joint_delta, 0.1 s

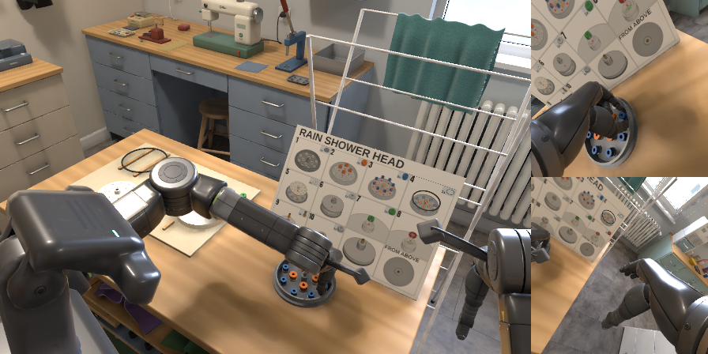R joints 109 49 -58 88 -101 96 -157, 557 -277 255, 0 0 -100, 97 24 0, 96, tips 15 -12 123, 21 106 124, 4 106 125, -13 107 122, -28 104 102. L joints 108 11 -100 86 63 -85 95, 581 -6 25, 0 0 -100, -96 -28 0, 11, tips 15 -28 125, 15 -66 125, 7 -43 72, -10 -41 64, -22 -40 58. Torso joints 193. Base. Camera 61 -323 748, 57 58 -58, 73 -68 3

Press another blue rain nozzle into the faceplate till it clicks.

L502501502502502497499499t500500500i500501500m500500502r500500501l500500501 B500500500
